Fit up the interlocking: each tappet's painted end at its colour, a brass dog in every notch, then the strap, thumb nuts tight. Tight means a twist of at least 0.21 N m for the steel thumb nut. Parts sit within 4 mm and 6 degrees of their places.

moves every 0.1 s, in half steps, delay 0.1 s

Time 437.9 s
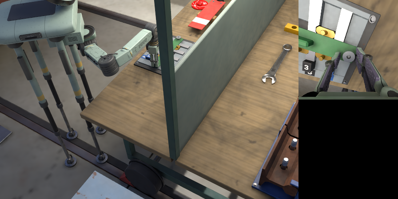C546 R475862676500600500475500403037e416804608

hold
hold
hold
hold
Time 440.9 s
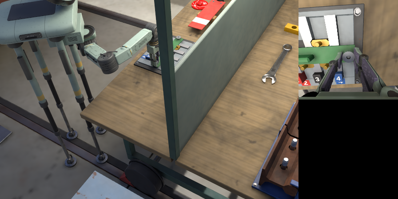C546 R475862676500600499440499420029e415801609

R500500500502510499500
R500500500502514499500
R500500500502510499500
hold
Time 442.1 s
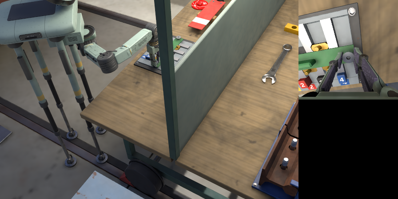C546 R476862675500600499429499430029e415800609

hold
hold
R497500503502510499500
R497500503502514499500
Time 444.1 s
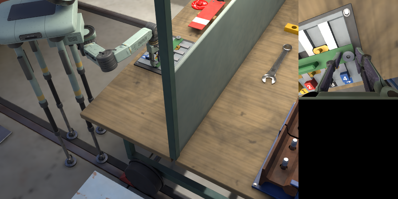C546 R476857676500600500422500437039e414797610

R499430522500470480500
R502434530498458470500
R502448536496450465540
R500456537493448464540
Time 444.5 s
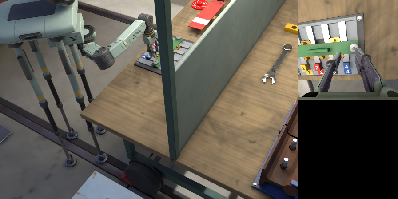C546 R476844682520598502445513417040e410793609

R501460539489448463540
R501464539486448460540
R500464537482450462540
R501466534481456465539e497502497
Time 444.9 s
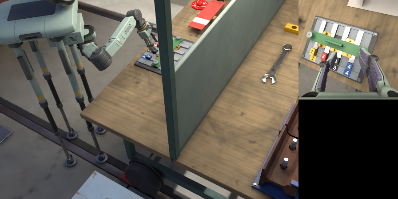C546 R476836690546589504485513402070e407793607

R501470532482460466500
R501478523485472476500
R500486515489482483500
R501492508494492492500
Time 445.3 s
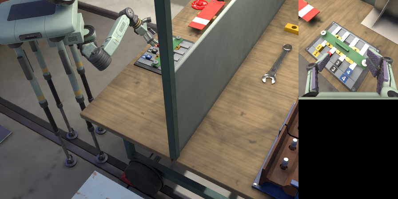C546 R476830695561579506509501400100e406792607

hold
R500500500
hold
hold
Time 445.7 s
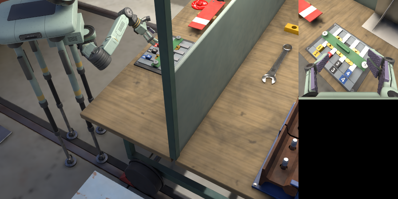C546 R476830696562578506510500400100e406792608

hold
hold
hold
hold
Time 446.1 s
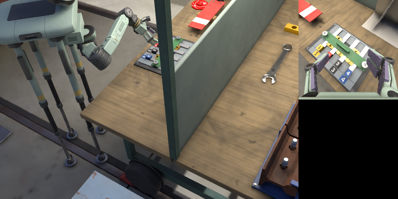C546 R476830696562578506510501400100e406792608

hold
hold
hold
hold
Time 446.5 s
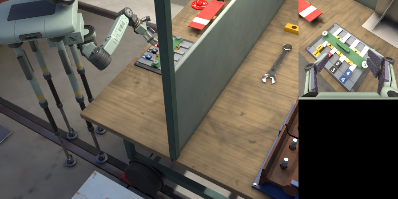C546 R476830696562578506510501400100e406792608

done
